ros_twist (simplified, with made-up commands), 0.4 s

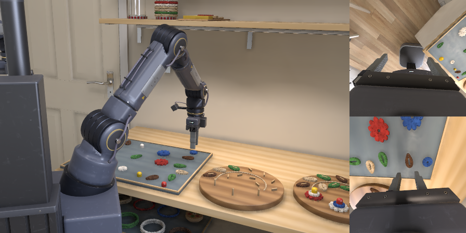R 323 -561 80, -1 0 -100, 88 -48 -1, 36. L 431 112 291, 0 0 -100, 0 -100 0, 110. Base. Camera -940 -178 582, 93 -22 -28, -23 -97 2

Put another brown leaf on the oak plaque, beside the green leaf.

right_twist: {linear: {x: 0.033, y: 0.030, z: -0.050}, angular: {x: -0.01, y: -0.01, z: 0.12}}
right_gripper: {position: 0.036}
left_twist: {linear: {x: 0.000, y: 0.000, z: 0.000}, angular: {x: 0.00, y: 0.00, z: 0.00}}
left_gripper: {position: 0.110}
cmd_vel: {linear: {x: 0.000, y: 0.000}, angular: {z: 0.000}}
